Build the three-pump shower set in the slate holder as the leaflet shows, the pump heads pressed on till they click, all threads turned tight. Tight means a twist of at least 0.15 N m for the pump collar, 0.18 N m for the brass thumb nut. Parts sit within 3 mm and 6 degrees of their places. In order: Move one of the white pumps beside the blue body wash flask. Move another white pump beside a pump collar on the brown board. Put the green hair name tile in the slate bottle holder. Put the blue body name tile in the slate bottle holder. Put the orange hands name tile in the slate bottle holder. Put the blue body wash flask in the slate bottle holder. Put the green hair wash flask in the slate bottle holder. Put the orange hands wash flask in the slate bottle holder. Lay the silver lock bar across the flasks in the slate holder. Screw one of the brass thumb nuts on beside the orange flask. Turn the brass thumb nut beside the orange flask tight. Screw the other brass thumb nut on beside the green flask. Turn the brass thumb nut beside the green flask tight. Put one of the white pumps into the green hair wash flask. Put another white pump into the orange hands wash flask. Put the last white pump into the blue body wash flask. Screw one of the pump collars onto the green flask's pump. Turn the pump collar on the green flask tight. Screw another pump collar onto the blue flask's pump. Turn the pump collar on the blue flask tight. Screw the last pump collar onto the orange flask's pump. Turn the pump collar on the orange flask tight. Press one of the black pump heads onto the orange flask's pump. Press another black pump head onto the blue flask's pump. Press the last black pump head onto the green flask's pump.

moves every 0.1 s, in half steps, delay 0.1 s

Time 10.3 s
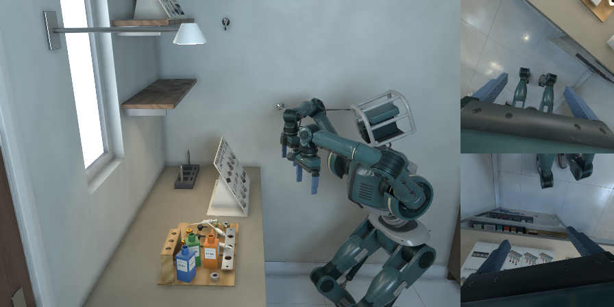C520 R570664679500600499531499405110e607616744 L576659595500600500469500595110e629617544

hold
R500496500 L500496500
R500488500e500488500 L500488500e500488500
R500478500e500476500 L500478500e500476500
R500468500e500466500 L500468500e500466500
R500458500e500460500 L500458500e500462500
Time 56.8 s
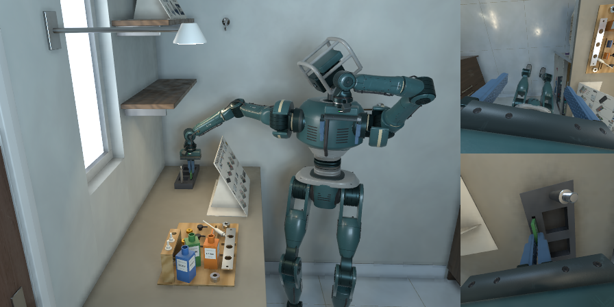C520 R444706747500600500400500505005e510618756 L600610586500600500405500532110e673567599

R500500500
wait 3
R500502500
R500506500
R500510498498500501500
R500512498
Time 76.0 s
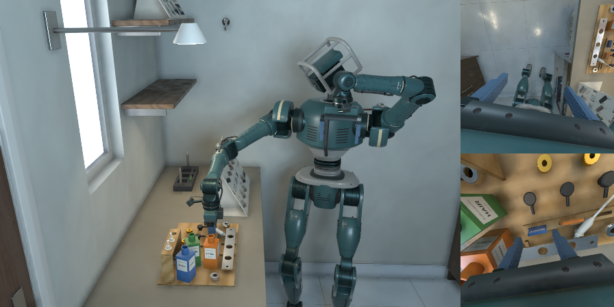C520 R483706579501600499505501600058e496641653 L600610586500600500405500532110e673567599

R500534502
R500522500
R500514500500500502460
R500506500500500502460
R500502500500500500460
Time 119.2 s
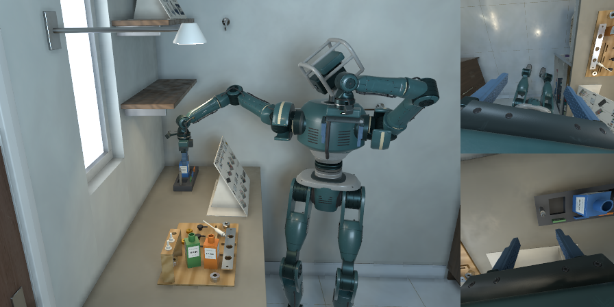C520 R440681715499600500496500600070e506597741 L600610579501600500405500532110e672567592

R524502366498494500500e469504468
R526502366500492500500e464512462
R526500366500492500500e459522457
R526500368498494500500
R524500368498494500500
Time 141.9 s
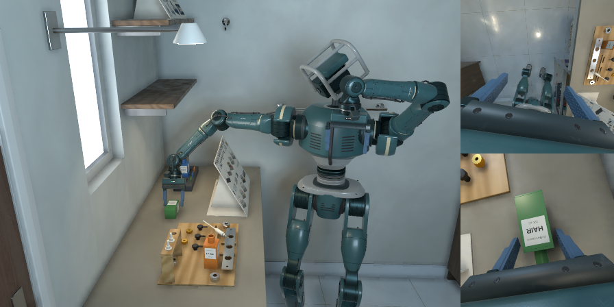C520 R430716664498586449400500504070e488620705 L599610561500600500405500532110e672567574

R500506498500502500460e495494488
R500502500502500500460e499500498
R498500500500500500460
R500500502500500500460
R500500502500500500490
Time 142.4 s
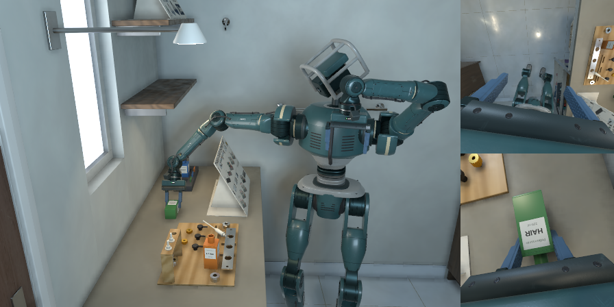C520 R430717664498586449400500505050e487620702 L599610561500600500405500532110e672567574

R500498500500500500490
R500494500500500500490
R502486500
R502472507502500499500
R506462518508500500500
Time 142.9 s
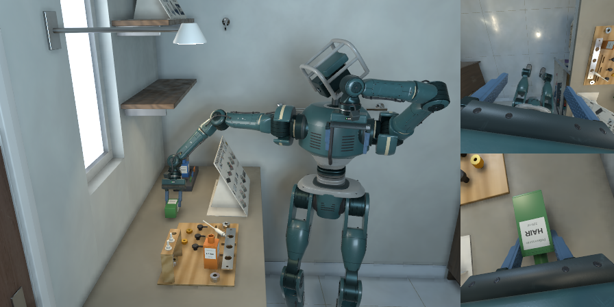C520 R430715664498586450400500505049e487620704 L599610561500600500405500532110e672567574

R513458547523500499500
R523456576537500499500
R530456604550500498500
R532456619556500497500
R532454627561500496500
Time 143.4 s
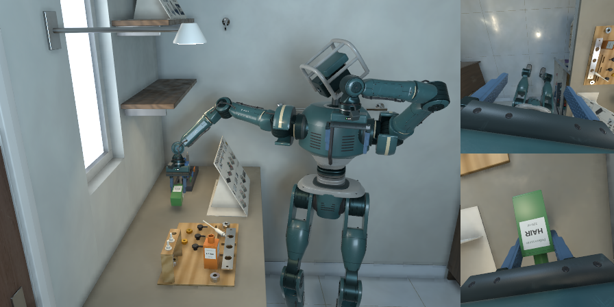C520 R436704683499598479400500505049e493607712 L599610561500600500405500532110e672567574

R534452628563500497500
R529446627560500498500
R523438623558500498500e514444485
R516430619556500497500e510454484
R511424616554500497500
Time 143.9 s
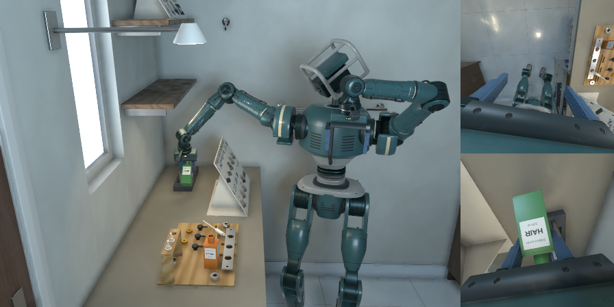C520 R443689716501594533400499505049e497589710 L599610561500600500405500532110e672567574

R506430609552500496500
R499444595552500498500
R482486564548500499500
R466530531542500498500
R454566503537500499500
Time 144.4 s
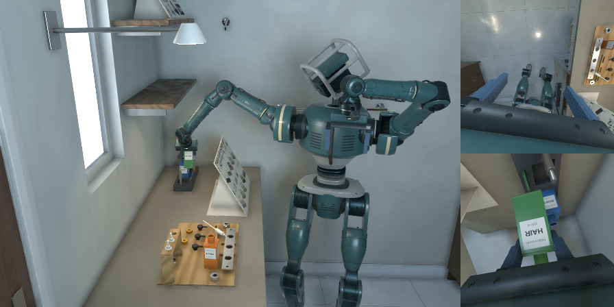C520 R442677740503569572400499504049e495584702 L600610561500600500405500532110e672567574

R450580488533500500500
R463570485523500499500
R476548490515498499500
R487522495
R497508497
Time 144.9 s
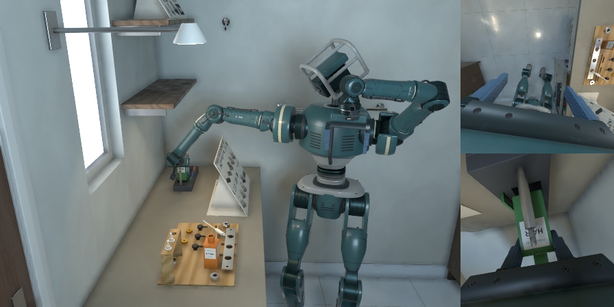C520 R432693738503551586400499504049e483610693 L599610561500600500405500532110e672567574

hold
hold
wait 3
R500502500500502500500
R500508500500502502500
R502512500
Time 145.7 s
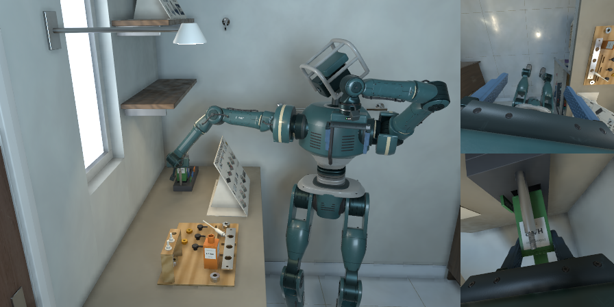C520 R432693738503551586400499504049e483612693 L599610561500600500405500532110e672567574

R501514502
R500516502
R500514500
R500510500
hold
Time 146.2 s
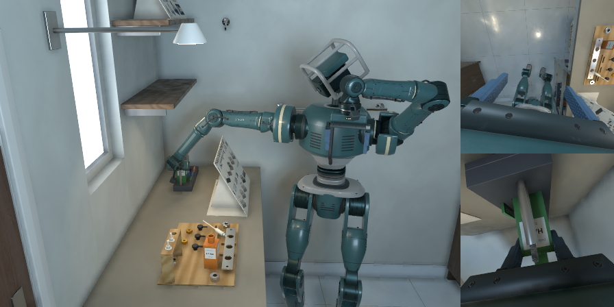C520 R432697738503551586400498505049e483615692 L599610561500600500405500532110e672567574

hold
hold
R500502498
R500508498
R500514500
R500518500
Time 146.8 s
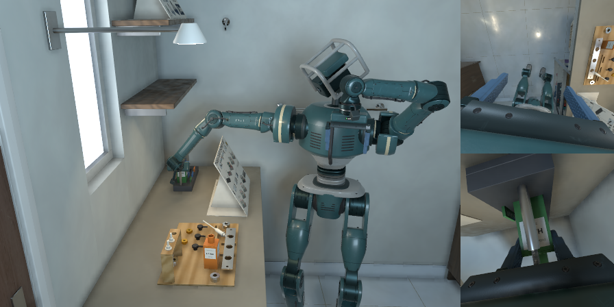C520 R432698738503551586400498505049e483616692 L599610561500600500405500532110e672567574

R500514500
R500510500498500500513
hold
R500504500500500500500
hold
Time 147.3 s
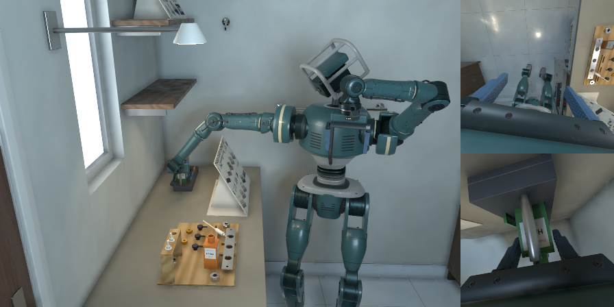C520 R432701738503552585400499505062e482619692 L599610561500600500405500532110e672567574

R500498498500500500508
R499490494
R499482487
R498468475
R499458461
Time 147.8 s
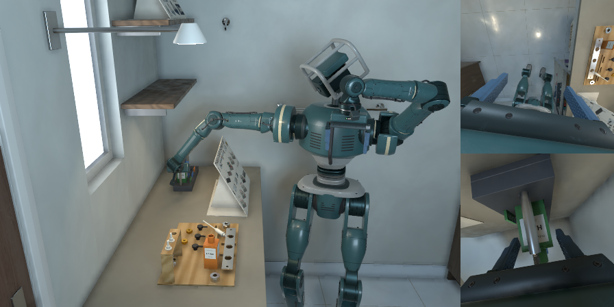C520 R432699736503552586400499505070e482617692 L599610561500600500405500532110e672567574

R500468442496500501500
R503488422489502501500
R505512396485502501500
R505532378481502502500
R507544370479502503500
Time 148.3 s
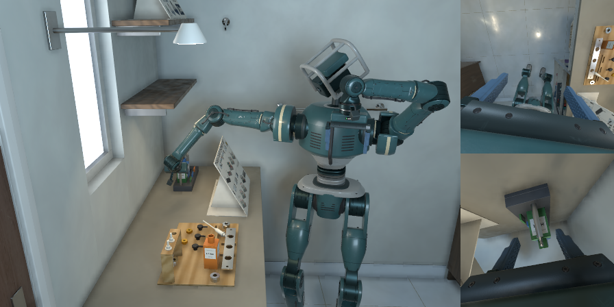C520 R433695715503559581400498505070e483612692 L600610561500600500405500532110e672567574

R508542368479502503500
R512536367479502501500
R516526370479502501500
R528504371479502503500
R537482373479502503500
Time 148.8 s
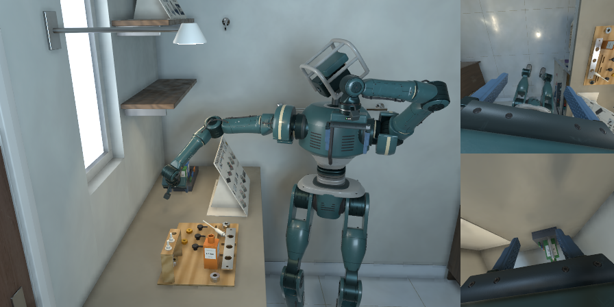C520 R436704680504574568400498508070e481624686 L599610561500600500405500532110e672567574

R546468373479502503500
R550464374477502502500
R549462376477502501500
R549460376479502501500
R550460374479502501500
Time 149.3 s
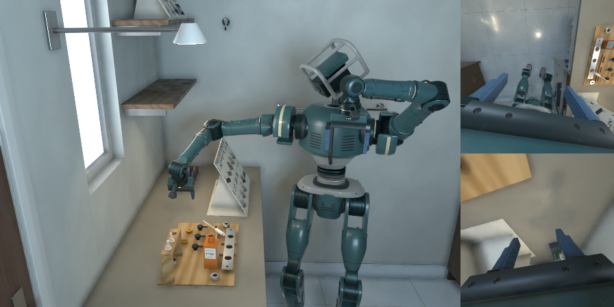C520 R448694646503586551401497510070e481626682 L599610561500600500405500532110e672567574

R550460374479502501500e497518452
R550458374477502501500e498518442
R550458374477502501500
R551460377477502501500
R550462374479502501500e507506423
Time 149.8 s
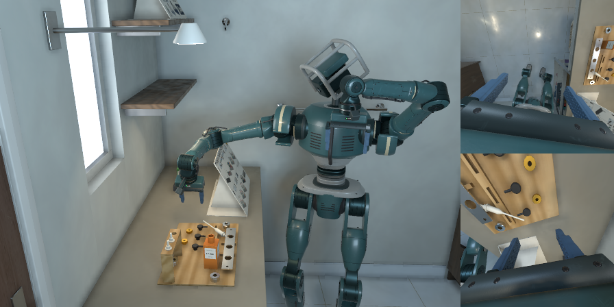C520 R462683612502595533401498512070e480632668 L599610561500600500405500532110e672567574

R550468374479502501500e508490419
R548478374477502502500e513494421
R547502376477500502500
R545528377479500501500
R542546381479502501500
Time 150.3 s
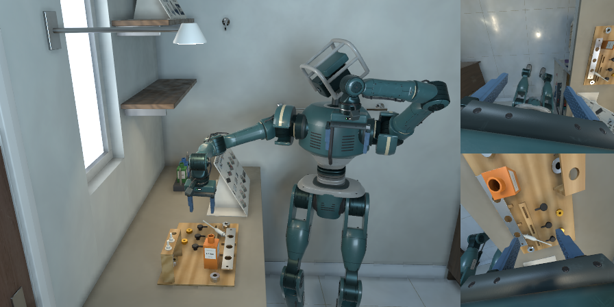C520 R475678578501599513401499513070e484633646 L600610561500600500405500532110e672567574

R537550390479502501500
R529540416483500502500
R520528445489500501500
R509516473
hold
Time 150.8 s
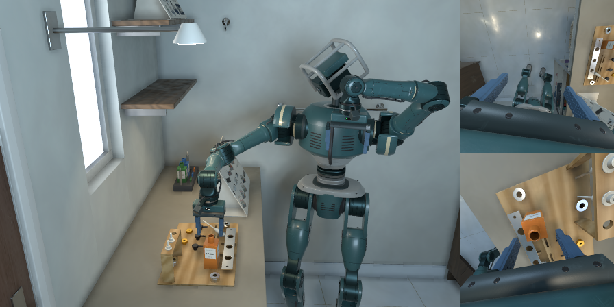C520 R483688555501600500401501514070e492638630 L599610561500600500405500532110e672567574

hold
hold
hold
R500508500
R500518500
R502532500500498500500
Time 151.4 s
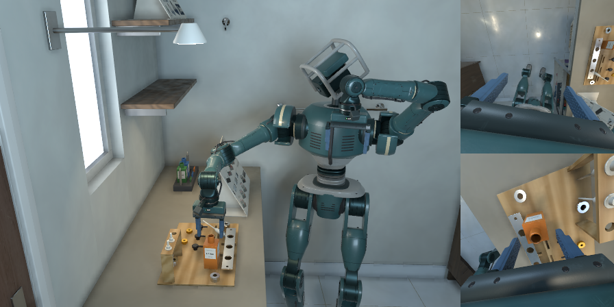C520 R483689555500600500401500514070e493638629 L599610561500600500405500532110e672567574

R504542501
R504542501
R502536500
R500526500
R500514500498500500460
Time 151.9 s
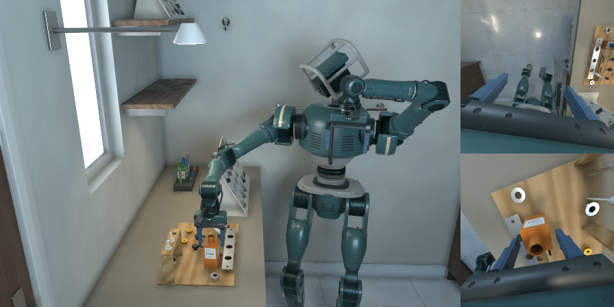C520 R484698555500600500401500514070e494642629 L599610561500600500405500532110e672567574

R500506500498500500460
R498502501500500500460
R500500500500500500460
R500500500500500500490
R500500500500500500490
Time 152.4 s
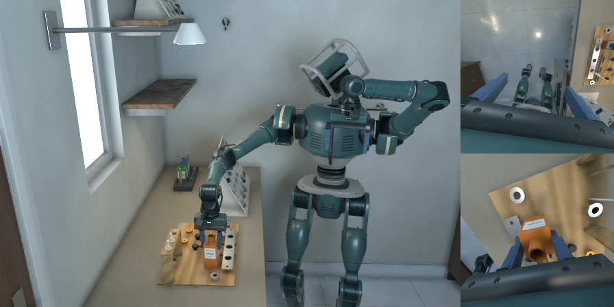C520 R484700555501600499401501513049e494643630 L599610561500600500405500532110e672567574

R500498500500500500490
R497492503
R493484511
R482470531
R468458554
R452452577500498500500
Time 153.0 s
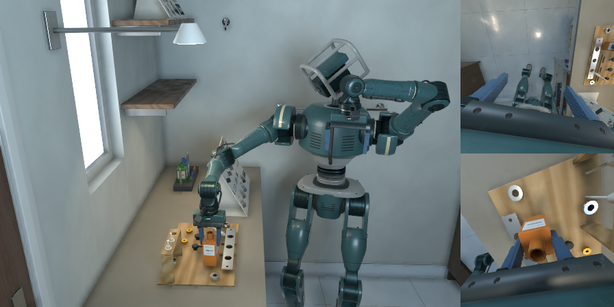C520 R482697558500600499401500513049e492641633 L600610560500600500405500532110e672567574

R443450591
R439450598500498498500
R440452601502496499500
R442454601
R446460602500498500500
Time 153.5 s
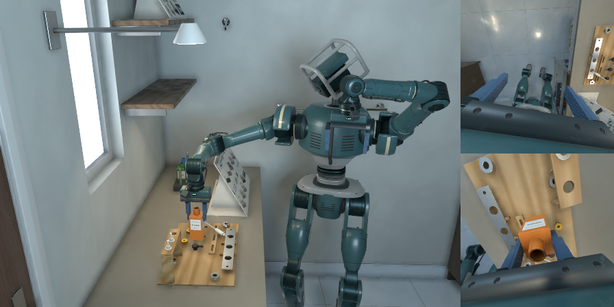C520 R467684582500600499401501511049e482634656 L599610561500600500405500532110e672567574

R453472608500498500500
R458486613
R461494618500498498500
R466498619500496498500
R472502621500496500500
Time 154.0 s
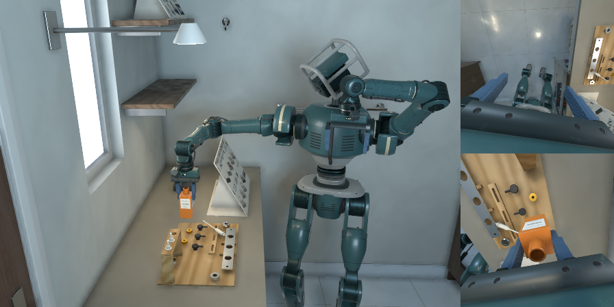C520 R455678611500600499400501509049e480621683 L599610561500600500405500532110e672567574

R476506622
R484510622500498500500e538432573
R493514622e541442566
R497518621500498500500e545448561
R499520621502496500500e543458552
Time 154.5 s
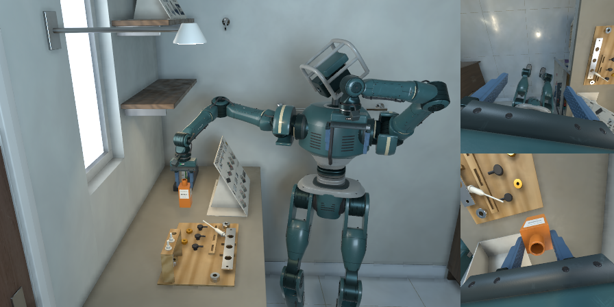C520 R449680644500600498400500507049e489602704 L599610560500600500405500532110e672567574

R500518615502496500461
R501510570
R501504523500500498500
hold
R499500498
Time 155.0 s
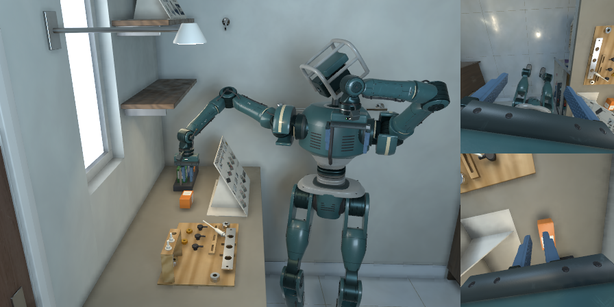C520 R449684667500600498400500505018e497595714 L600610561500600500405500532110e672567574

hold
R500500500500500500540
R500502502498508500540
R501506506498522501540
R499510512494542501540
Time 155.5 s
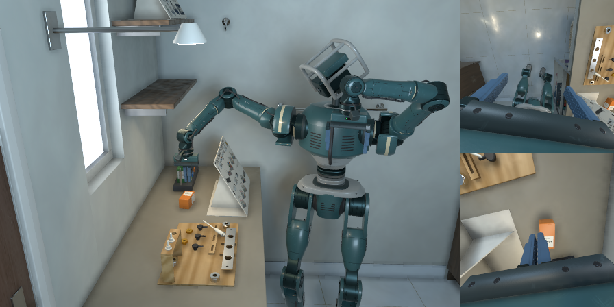C520 R449684667501600498400501507008e497595713 L599610561500600500405500532110e672567574

R500514518492564500540
R496518524490576498540
R498520524488580497534
R497518522488582497500e510496511
R498518524489582495500
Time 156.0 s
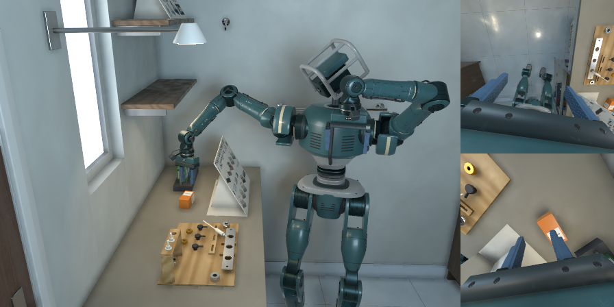C520 R449688671498600491421504561053e499593715 L599610561500600500405500532110e672567574

R498518524487580493500
R496518524488580491500
R496518524486582488500
R498518524487582486500
R498518524487580485500
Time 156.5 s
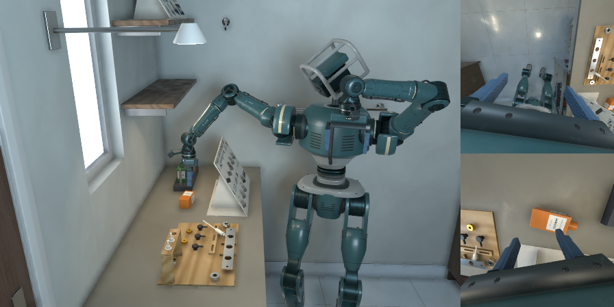C520 R448693678496598481486518597069e501592716 L599610560500600500405500532110e672567574

R498518524487580485500e502508507
R499520522486580482500
R496518524486578480500
R498518524487578478500
R499518522487578478500
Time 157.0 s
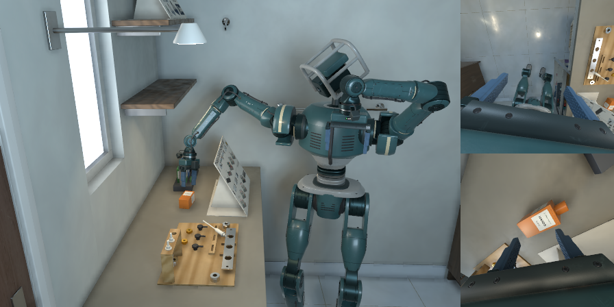C520 R447698684494596472559526577069e501593718 L600610561500600500405500532110e672567574

R499518522485576476500
R498518524486576474500
R499518522486574474500e499518506
R497518522486572474500
R498514518489558477500
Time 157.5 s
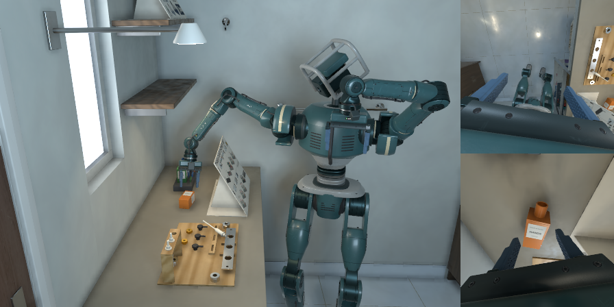C520 R447703691493593464598513514069e500597718 L599610561500600500405500532110e672567574

R499510512492540484500
R501506506496520491500
hold
R500500502500500500500
R500500502500500500500
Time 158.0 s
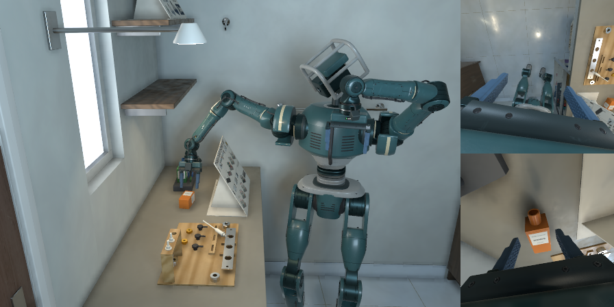C520 R446705694493591459598499482069e500599718 L599610561500600500405500532110e672567574

hold
R500504498
R499512494
R499524487500502500500
R498536483
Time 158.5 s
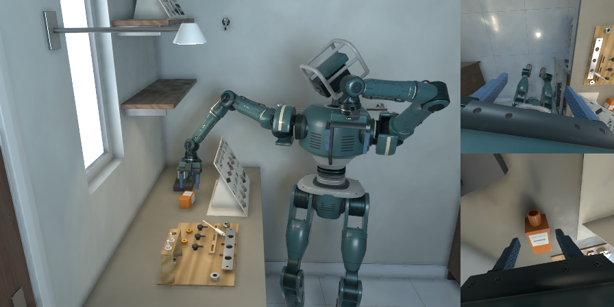C520 R446706693493591459598499482069e499600718 L600610561500600500405500532110e672567574

R498540481500502500500
R498538483500502500500
R499528489
R499516494502502500460
R499508498502500500460
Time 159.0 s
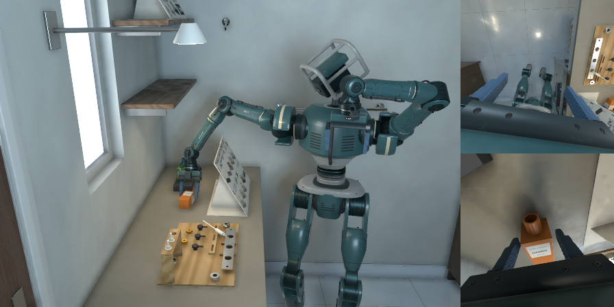C520 R446716689493591459598499480069e495606715 L599610561500600500405500532110e672567574

R500502498500500500460
R500500500500500500460
R500500500500500500490
R500500498500500500490
R500500500500500500490
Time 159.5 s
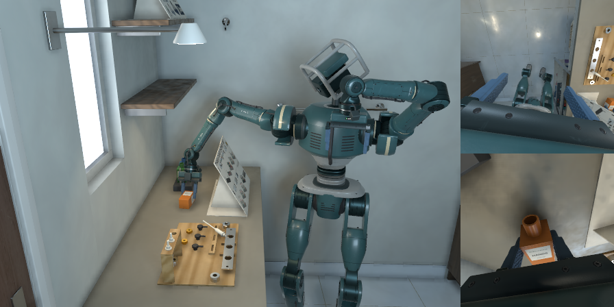C520 R446717689492591460598499479049e495606714 L599610561500600500405500532110e672567574

R500494500
R500486500
R499474496500498502500
R497462487499494504500
R492456465499482512500
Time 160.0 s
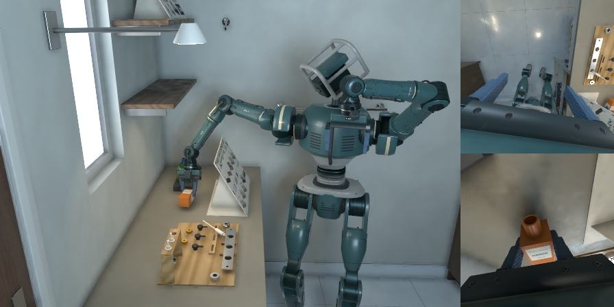C520 R445713688492591460598500481049e496604715 L599610561500600500405500532110e672567574

R484454438499470522500e513476507
R475454416500458533500
R473454403499450539500
R471458400499446539500
R469460400499446539500
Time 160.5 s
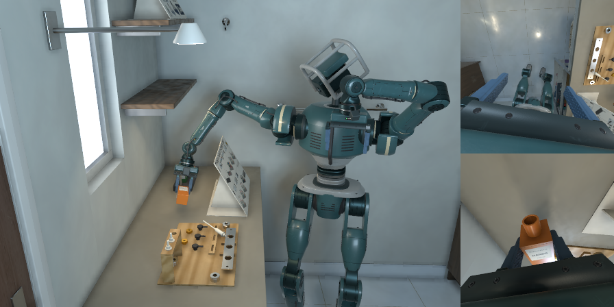C520 R440700668483588456595526515049e497598715 L599610561500600500405500532110e672567574

R470464406501448539500
R469466408501448539500
R470468414501448537500
R469470416501446537500
R470472422501446537500e483538485
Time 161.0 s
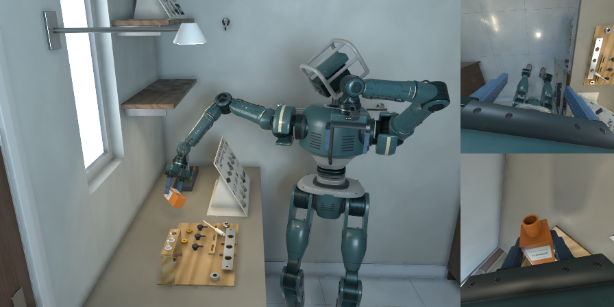C520 R432691644477581447562555557049e493601710 L599610561500600500405500532110e672567574

R469476426501446537500
R470478431501446537500
R473482436501444537500
R475488444499444537500
R477492451499446537500
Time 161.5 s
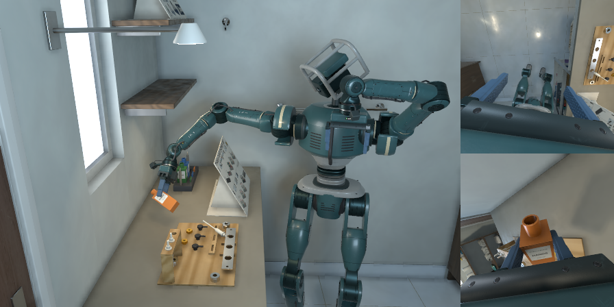C520 R424685625480575436504566575049e488611704 L599610560500600500405500532110e672567574

R480494458497448536500
R482498465497448538500
R486504474494448540500
R490510483494448540500
R495516495491450543500
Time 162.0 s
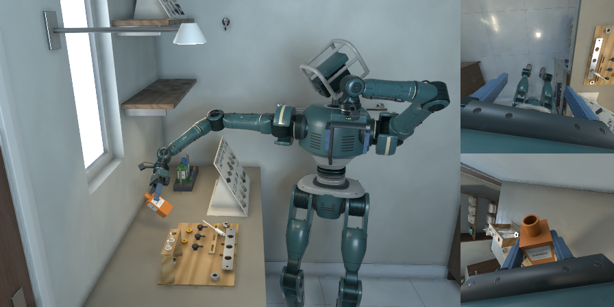C520 R419685615488567426447559561049e483618694 L599610561500600500405500532110e672567574

R501520504487454546500
R510528519484458550500
R518534529481462553500
R525538541480472555500
R529540548482482555500
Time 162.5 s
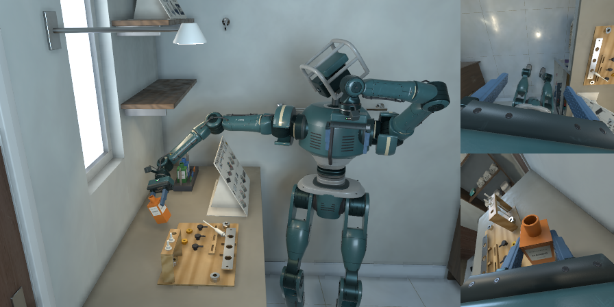C520 R421692619492552415409530527049e482620690 L599610561500600500405500532110e672567574

R527536548487490546500
R520526538491494535500
R511516521495498521500
hold
R502502500
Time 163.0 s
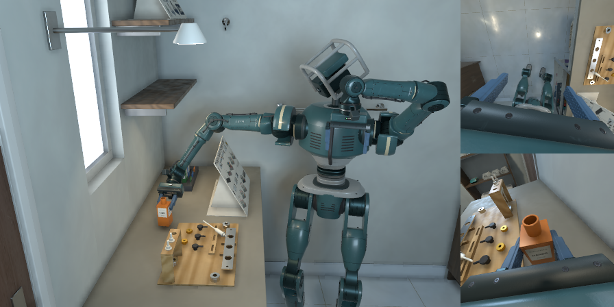C520 R426700629482540410402501520049e483620692 L599610561500600500405500532110e672567574

hold
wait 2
R500504500
R500508500
R502512499
R500512498500500502500
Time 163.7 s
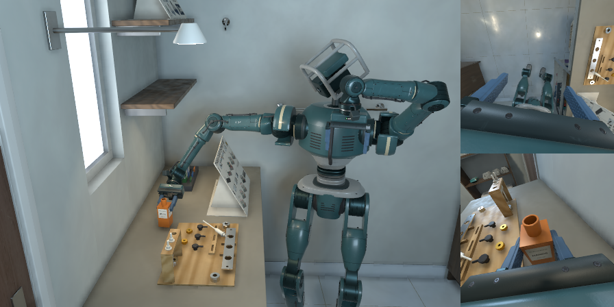C520 R426701629482540410402501520049e482621691 L599610561500600500405500532110e672567574

R500508500500500502517
R500506500
hold
hold
R500500502500500500504
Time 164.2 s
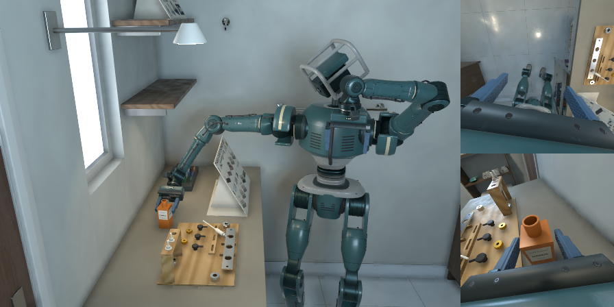C520 R426703629482540410402500520066e482622690 L599610561500600500405500532110e672567574

R501494504
R502486509
R504474517
R503460528
R506452526501492504500
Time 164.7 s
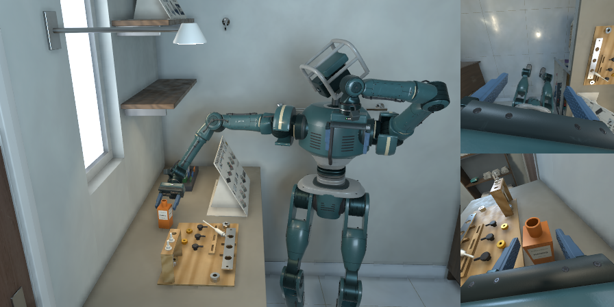C520 R427699632482540410402500520070e483620693 L599610560500600500405500532110e672567574

R508452518503480513500
R507460506507466522500
R505466495512452534500
R505478487519442540500
R506488485525440541500
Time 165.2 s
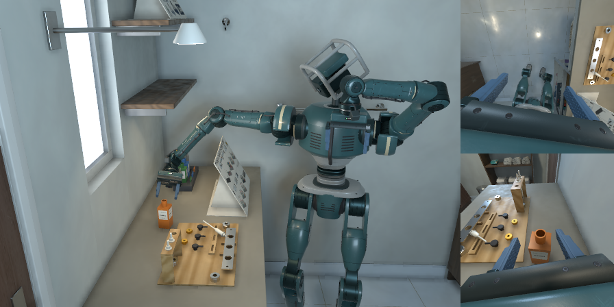C520 R429687634500545411403479490070e485615699 L599610561500600500405500532110e672567574

R503498486531442543500
R500506490535442542500
R500510492541446541500
R498512493545450542500
R495510495550454541500
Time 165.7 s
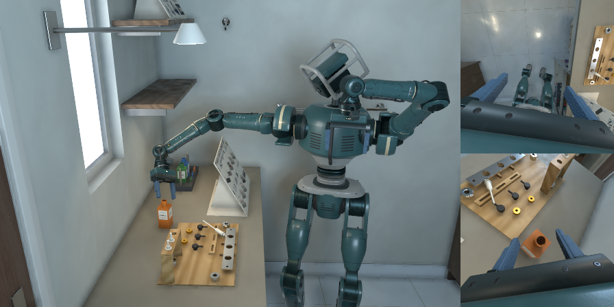C520 R429688630519575436436460435070e483617693 L599610561500600500405500532110e672567574

R493510496552458540500
R490508498555462536500
R490506500558466533500
R490504500551474525500
R492502500537484517500
